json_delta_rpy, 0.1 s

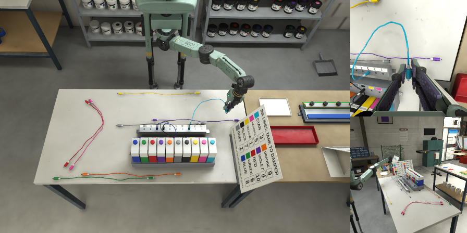R 777 363 141, 2 -21 -98, 3 98 -21, 12. Base. Camera 1596 -20 1434, -51 4 -86, 3 100 3

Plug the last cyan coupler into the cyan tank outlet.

{"arm": {"position": {"x": 3.9, "y": -9.6, "z": 3.4}, "rotation": {"roll": 0.8, "pitch": -2.6, "yaw": -4.0}, "grip": 0.00}, "base": {"forward": -0.3, "left": 0.0, "turn_left": 0.0}}
